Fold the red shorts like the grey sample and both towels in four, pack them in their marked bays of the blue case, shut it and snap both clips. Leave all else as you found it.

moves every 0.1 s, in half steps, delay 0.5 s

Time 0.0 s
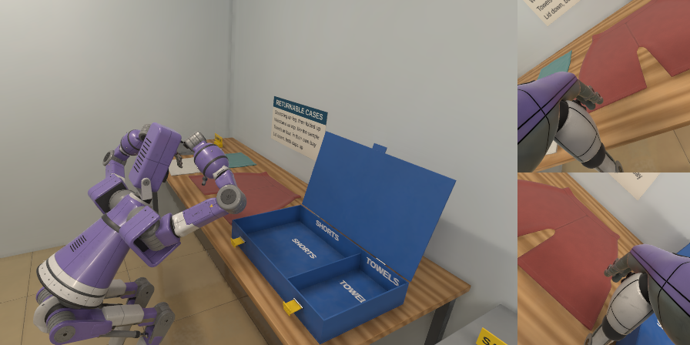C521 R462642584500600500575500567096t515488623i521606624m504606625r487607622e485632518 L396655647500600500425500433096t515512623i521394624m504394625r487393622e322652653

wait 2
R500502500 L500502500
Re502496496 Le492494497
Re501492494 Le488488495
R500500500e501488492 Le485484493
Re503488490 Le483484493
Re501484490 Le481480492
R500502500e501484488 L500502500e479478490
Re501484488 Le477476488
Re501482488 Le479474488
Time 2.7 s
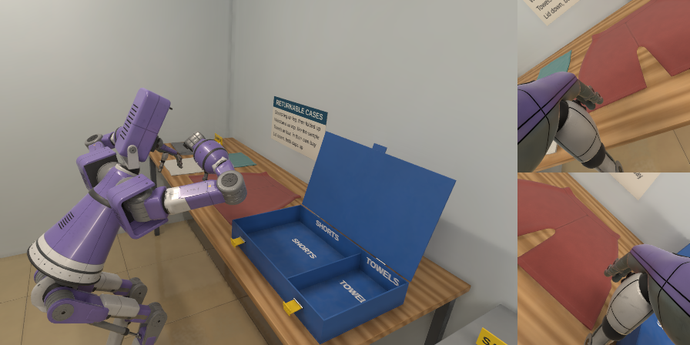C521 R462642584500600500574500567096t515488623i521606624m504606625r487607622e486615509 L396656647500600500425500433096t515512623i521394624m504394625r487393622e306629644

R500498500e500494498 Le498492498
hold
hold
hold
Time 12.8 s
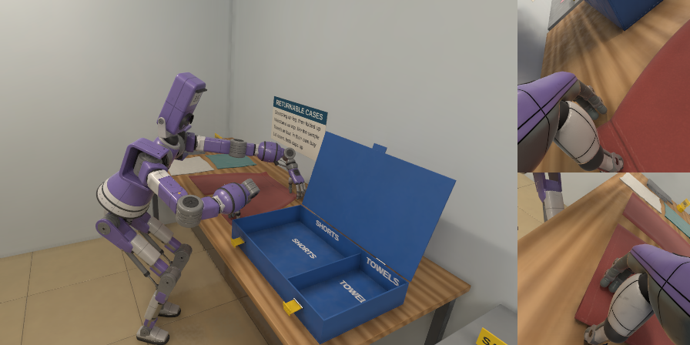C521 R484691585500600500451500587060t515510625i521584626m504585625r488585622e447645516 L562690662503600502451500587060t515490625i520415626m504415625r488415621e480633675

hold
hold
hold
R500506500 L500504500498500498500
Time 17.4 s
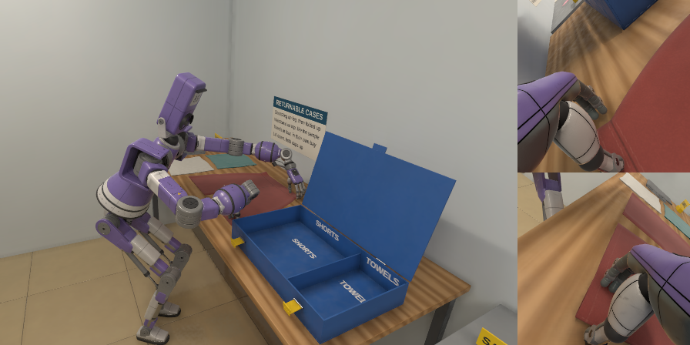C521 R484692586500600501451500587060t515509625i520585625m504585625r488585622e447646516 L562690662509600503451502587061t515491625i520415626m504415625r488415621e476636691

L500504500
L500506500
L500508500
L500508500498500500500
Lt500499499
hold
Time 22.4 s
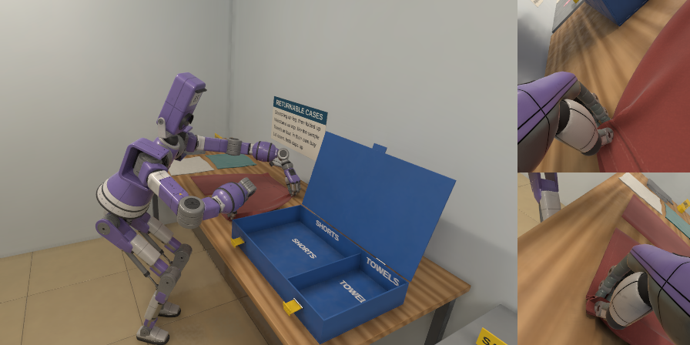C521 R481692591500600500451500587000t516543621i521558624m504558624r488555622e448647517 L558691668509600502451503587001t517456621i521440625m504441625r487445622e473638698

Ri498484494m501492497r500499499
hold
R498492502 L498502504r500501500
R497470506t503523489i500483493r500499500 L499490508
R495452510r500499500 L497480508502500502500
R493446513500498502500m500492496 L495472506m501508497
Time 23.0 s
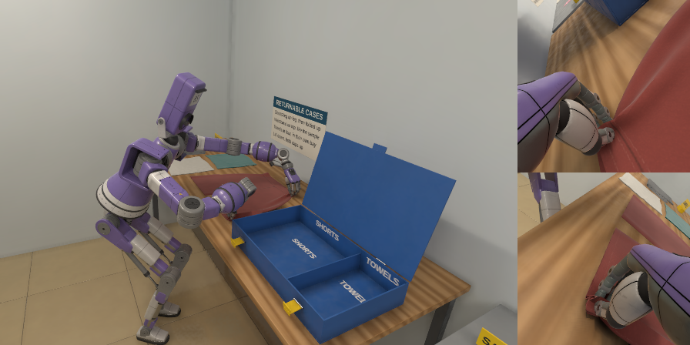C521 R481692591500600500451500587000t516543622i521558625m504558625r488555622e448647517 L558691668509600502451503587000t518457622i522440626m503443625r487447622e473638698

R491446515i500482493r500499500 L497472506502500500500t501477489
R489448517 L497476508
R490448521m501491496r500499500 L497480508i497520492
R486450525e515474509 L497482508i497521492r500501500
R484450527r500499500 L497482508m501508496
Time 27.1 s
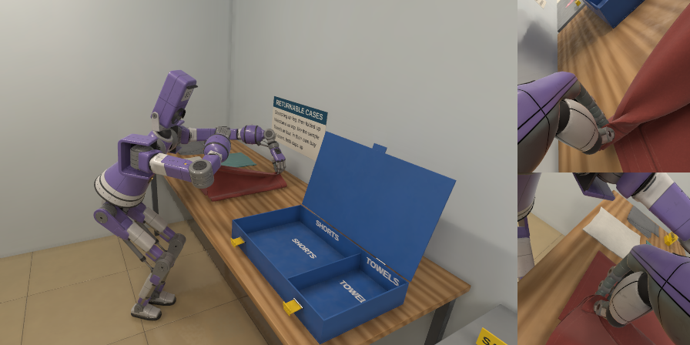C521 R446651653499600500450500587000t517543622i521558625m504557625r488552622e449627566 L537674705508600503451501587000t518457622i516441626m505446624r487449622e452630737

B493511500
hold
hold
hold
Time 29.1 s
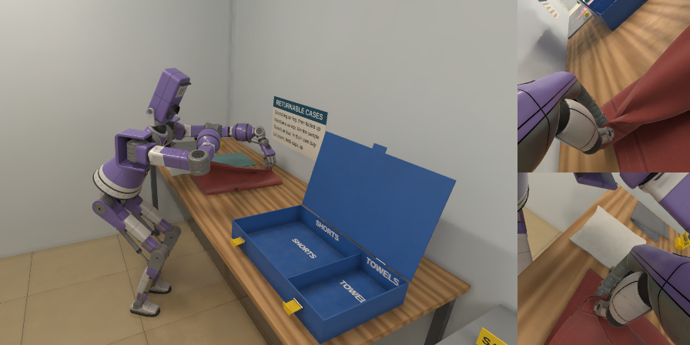C521 R429657683503600493450507586000t517543622i521558625m504557625r488552622e442626596 L526675726513599493451513586000t518457622i516440626m505446624r487449622e438634760

R486530525494500495500 L498512504492500497500
R486532525494500497500 L499514506494500497500
R488536523494500497500 L499514506494500497500
R488538523494500497500 L497516506492500497500
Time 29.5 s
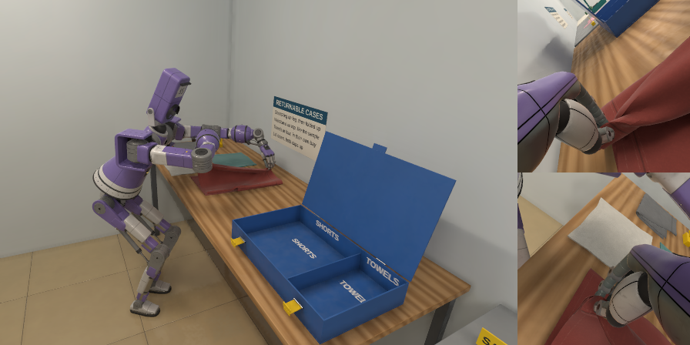C521 R426663690506599489451513586000t517543622i521558625m504557625r488552622e444627604 L526677727517598486452521585000t518456622i516440626m504446624r487449622e436637762

R488538521494500497500 L497518506492500497500
R490538521494500497500 L499518506492500497500
R492540519494500495500 L498518504494500497500
R489542517494500495500 L498520504494500497500
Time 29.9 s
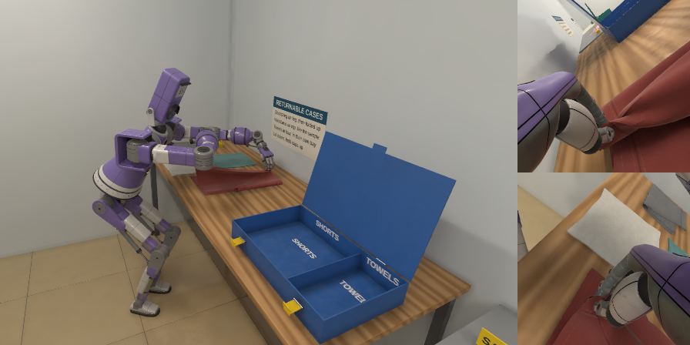C521 R423670695509598484451518585000t517543622i521558625m504557625r488552622e445627611 L525680728519596480453527584000t518456622i516440626m504446625r487449622e434640763

R489544517494500497500 L497522506494500499500
R491540515494500497500 L499520506492500499500
R497526508 L500512504
hold
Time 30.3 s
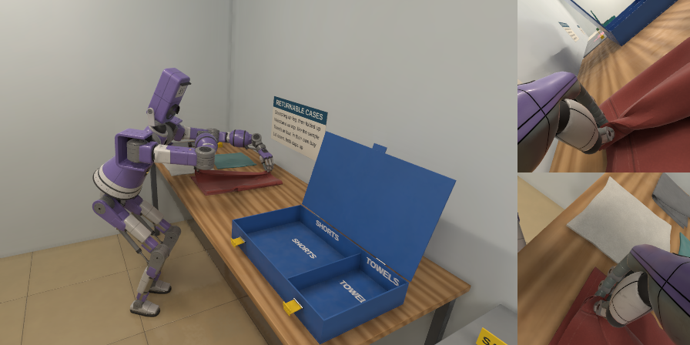C521 R421678700511597480452523585000t517543622i521558625m504557625r488552622e445629618 L525683729521594474454533582000t518456622i516440626m504446625r487449622e433643763

R500500500 L500500498
hold
hold
R498500502502500502500t502521490i498483493m501492496 L498500502504500502500t500479490i504521492m500506497
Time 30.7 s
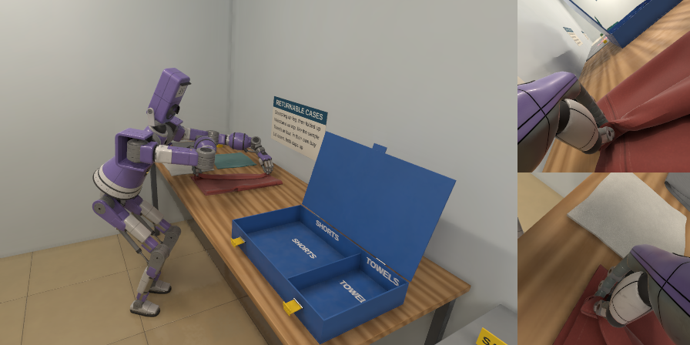C521 R419687703514596475453529583000t517543622i521558625m504557625r488552622e444632625 L524687730523592469455538581000t518456622i516440626m504445625r487449622e432646763

R496500504504500502500t500510496i499490496m501496498r500503500 L498500504506500503500t499491496i504515495m500502498r500496500
R496500504506500501500t499496501i500498499m500501500r500507500 L498500504508500503500t497505501i503504498m500497500r500492500
R498500504506500503500t499491502i501502500m500503500r500508500 L498500504508500503500t495509502i500501499m500495501
R498498502504500504500t498487502i500505500m500505500r500508500 L498498504508500503500t494513502i500497499m500492501r500492500
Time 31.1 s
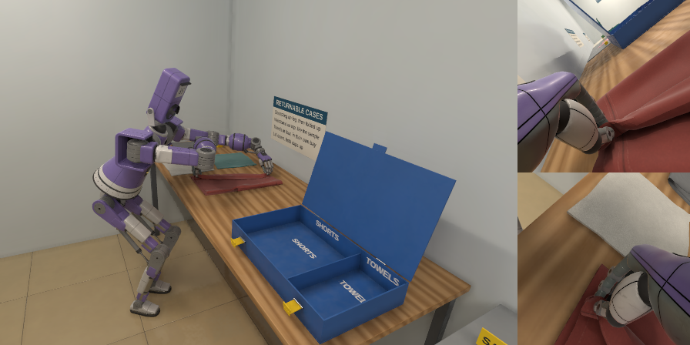C521 R419688703515596474453530583000t517543622i521558625m504557625r488552622e444633626 L524688730523592469455539580000t518456622i516440626m504445625r487449622e432646762

R496498504504500504500t499490502i500504501m500504500r500504500 L496500504508500505500i501497500m500495501r500496500
R496500504506500503500t500493500i500505500m500505500r500505500 L496500504506500505500t498508501i501494500m500494500r500494500
R496500504506500501500t500498500i500502500m500502500r500503500 L498500504506500505500t500502500i500498500m500498500r500497500
R496500504504500502500t500496500i500505500m500505500r500506500 L498500504508500503500t501504500i500495500m500495500r500494500
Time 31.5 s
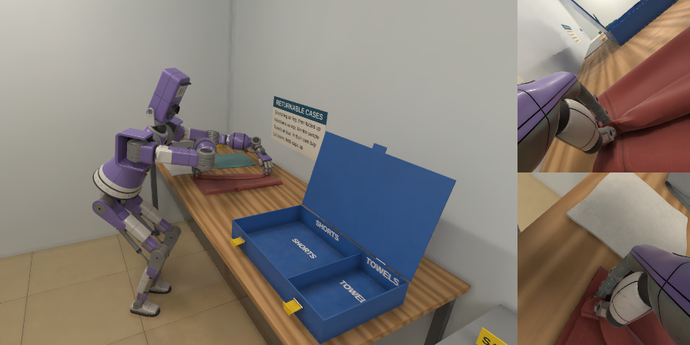C521 R419688704514596477453527584001t516542622i521558625m504558625r488555622e444633625 L524688731521594472454535582000t520458622i521441626m504445624r487446622e433645763

R496500504504500504500t500498500i500503500m500502500r500503500 L496500504508500503500t501501500i500498500m500498500r500498500
R498500504506500503500t500495500i500506500m500506500r500505500 L497500506508500505500t501505500i500494500m500494500r500494500
R498500504506500503500t500498500i500502500m500502500r500502500 L498500504508500505500t500502500i500498500m500498500r500498500
R498500504506500503500t500494500i500506500m500506500r500506500 L498498502508500503500t500506500i500494500m500494500r500494500
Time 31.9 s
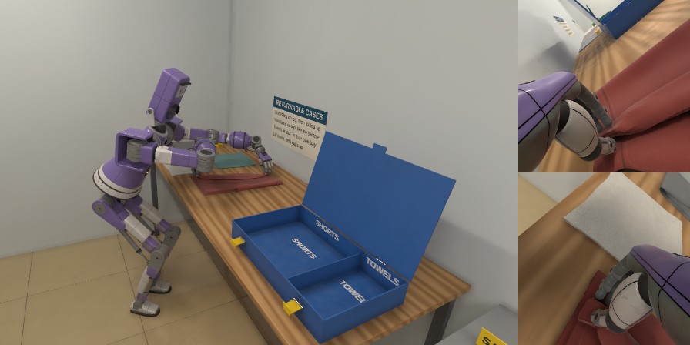C521 R418688705511598481452522585017t515530625i521562626m504562625r488562622e444635624 L523688732518596478453529584017t514470624i521438625m504438625r487438622e433644763

R496500504504500504500t500498500i500502500m500502500r500502500 L496500504508500503500t500502500i500498500m500498500r500498500
R496500504504500502500t500494500i500506500m500506500r500506500 L498500504506498505500t500506500i500494500m500494500r500494500
R496500504506500501500t500498500i500502500m500502500r500502500 L498500504506500505500t500502500i500498500m500498500r500498500
R496498504506500503500t500493500i500506500m500506500r500506500 L498500504508500503500t500507500i500493500m500494500r500493500
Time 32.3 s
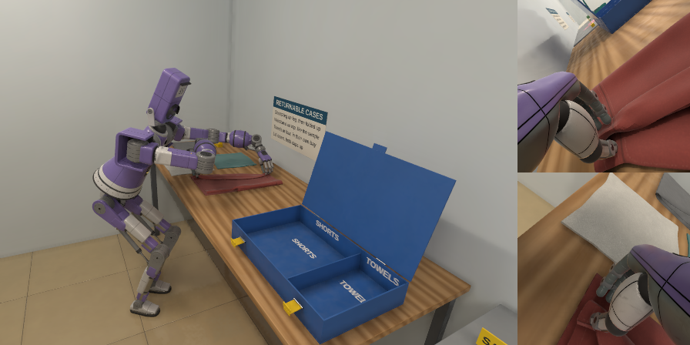C521 R417688706509598484452518586025t515527624i521567625m504567625r488567622e444637623 L522688733515597483452522585024t515473625i521434625m504433625r487433622e433642763

R496498502504500504500 L496500504508500503500t500505500
R498500502 Li500496500
hold
hold
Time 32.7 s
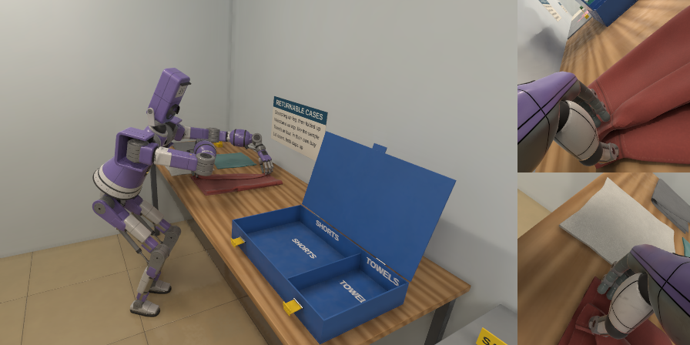C521 R416688707507599488451514586034t515523624i521572625m504572625r488572622e444638622 L522688734512599489451516586033t515477624i521429625m504429625r487428622e434641763

hold
R502500498508500503500 L502500498508500505500
R502502496515500509500 L504500496515500511500
R503502492519500510500 L503500494517500513500e520480478
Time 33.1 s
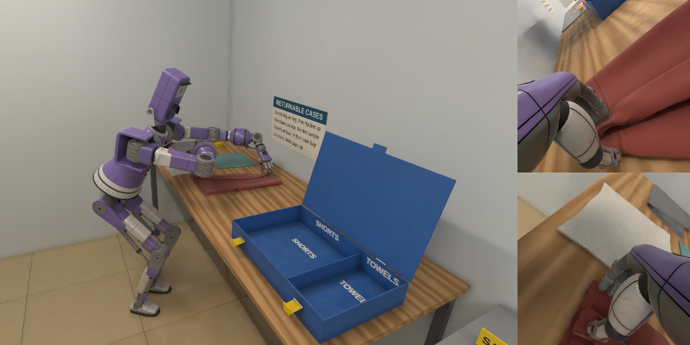C521 R416688708505599491451510587046t515516624i521577625m504577625r488578622e443640621 L521688735510599494451510587046t515484624i521422625m504423625r487422622e435639763

R503502494519500510500 L503500494517500511500
R503502494517500511500 L502498496517498511500
R503502494517498511500 L501500494517498511500
R501502494519498510500 L504500496519500512500
R502502496517500509500 L504500496517500511500
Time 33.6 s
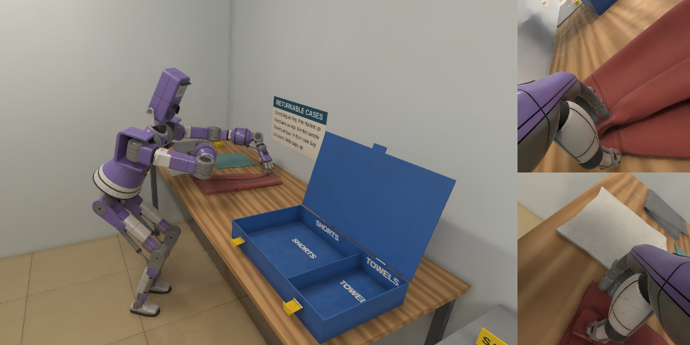C521 R416688708502600496451504587047t515516624i521577625m504577625r488578622e443642618 L521688735506600499451504587046t515484624i521422625m504423625r487421622e436638761

R502502496510502505500 L502500496511500507500
hold
hold
Lm501499500
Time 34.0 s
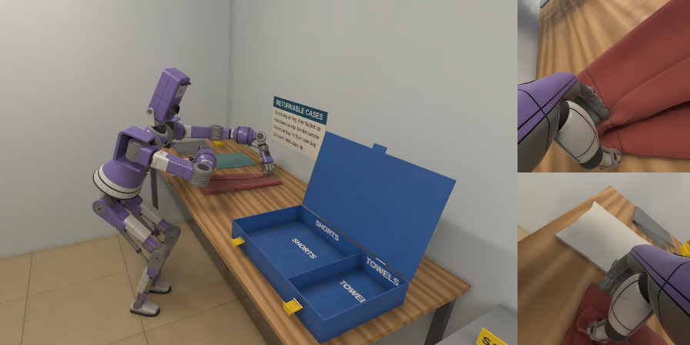C521 R416688707494599510451489586047t515516624i521577625m504577625r488578622e441649610 L521688735498599511450489586046t515484624i521422625m504423625r487421622e440635756

Rt501500500
hold
hold
L500502500
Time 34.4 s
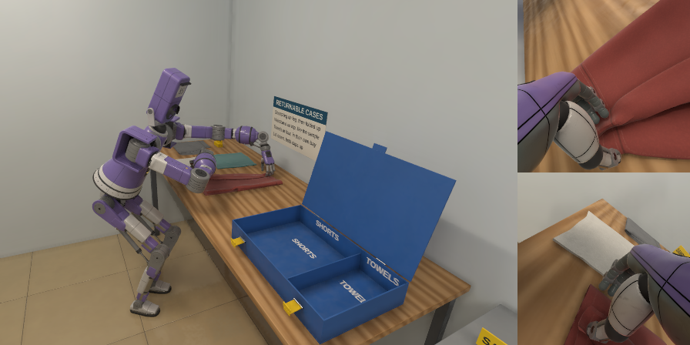C521 R416688707491598518452480585047t515516624i521577625m504577625r488578622e438653606 L522688734492598519451480585046t515484624i521422625m504423625r487421622e444633751

Rt500501500
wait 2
R497500506 L496502504m499499500
R493502513 L493502511i499500500
R491502517 L491502515
R489502517500498502500 L491502515
R489502515t500500501 L493502515m500501500
R491502515500500500500 L493502515m500501501
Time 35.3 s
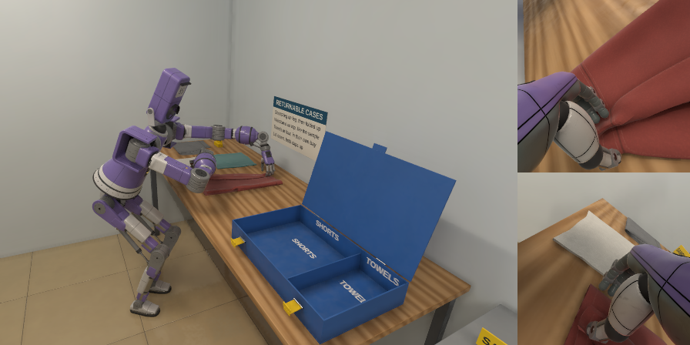C521 R416688707491598518452480585047t515516624i521577625m504577625r488578622e439653606 L522688734493598519451480585047t515484624i521422625m504422625r487421622e444633752

R491502515 L491502515i501501500
R489502515t501502500 L491504515
R489504515t501503500 L491504517m501501500
R489504517 L491504515
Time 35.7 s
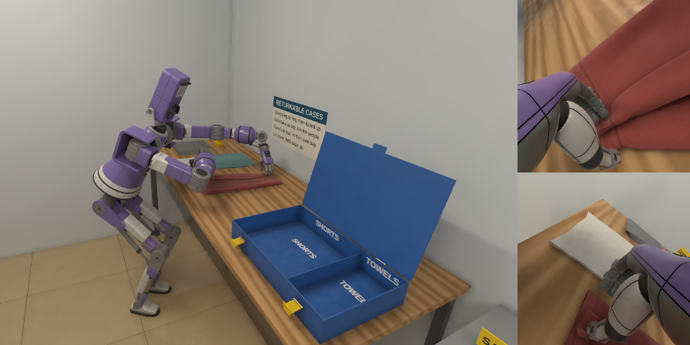C521 R414689710490598518451480585047t515516624i521577625m504577625r488578622e439654609 L520688737493598519451480585047t515484624i520422625m503421625r487421622e442633754

R491504517t501504499 L491504515
R491504515 L491504517m500501500
R489504515 L491504517
R487504517 L491504517m500501499
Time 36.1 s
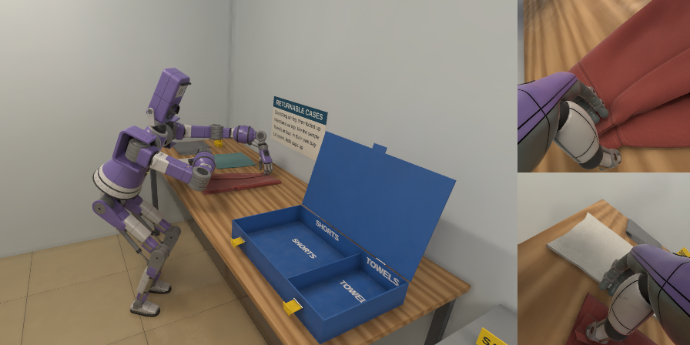C521 R412688713490598517451480585048t515514625i521577625m504577625r488578622e439654612 L518688740493598519451480585047t515484624i521422625m504422626r487421622e440634757

R489504515t501502500 L493504517
R491502515 L493504517
R491502515 L493504517
R489504517 L491504517
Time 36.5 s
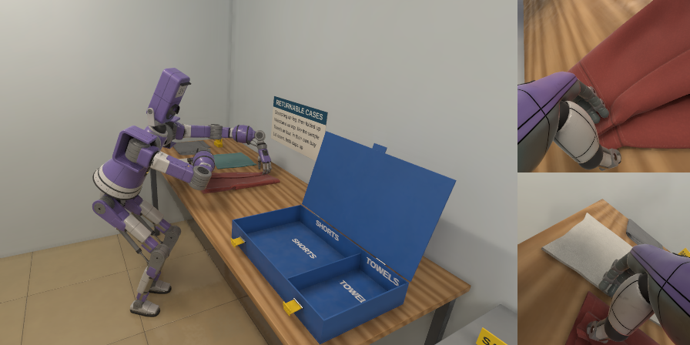C521 R410689716490598517451480585046t515516624i521577625m504577625r488578622e439654615 L517688743493598519451480585047t515484624i521422625m504422626r487421622e438634759

R489504517t501501500 L491504517
R489504515 L493506517i499501501e493494509
R489504515 L493506517m499501501
R489504515 L493504517
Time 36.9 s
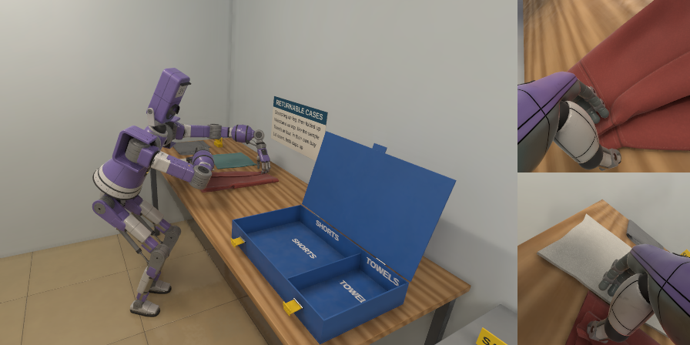C521 R408689719490598517451480585046t515516624i521577625m504577625r488578622e439654619 L515689746493598519451480585047t515484624i521422625m504423625r487421622e437634761

R489504517t502502500 L492506519m499500501
R491506515 L492508519i500500499
R493506509
R496504504
